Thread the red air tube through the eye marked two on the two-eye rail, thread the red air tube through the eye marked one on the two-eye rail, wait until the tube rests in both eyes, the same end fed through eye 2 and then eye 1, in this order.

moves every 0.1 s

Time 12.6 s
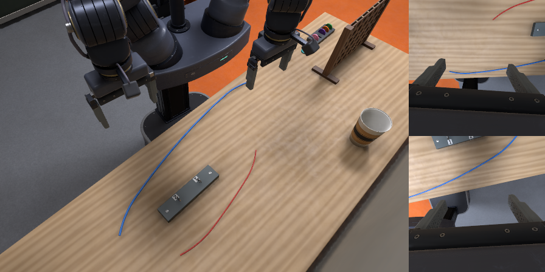C558 R458628349500600500419500441110e427550418 L542639386500600500419500442110e548555460

R500499501500500500495 L500499501
R505502500500502500500
R512508498500506500484
R522515495500511500500
R530521493500515500489
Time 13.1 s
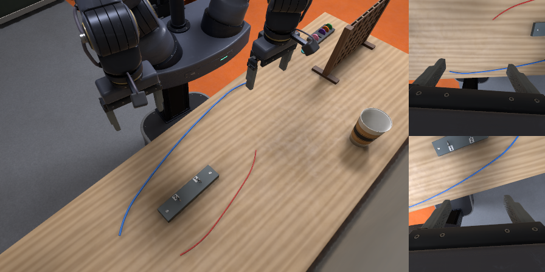C558 R464633347500600501413500450087e429551414 L542639386500600500419500442110e548555460

R537526491499518500500
R539527490499519500489
R539528489499520500500
R539527490500520500489
R538527490500520499500
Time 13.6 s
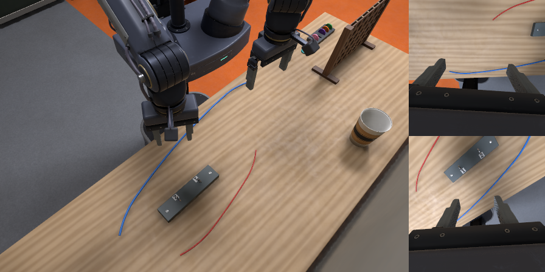C558 R484647341499600501402500483061e441555399 L542639386500600500419500442110e548555460

R538527490499520499489
R539528490499520500500
R539528490499520500489
R539528490500520500500
R539527489500520499492
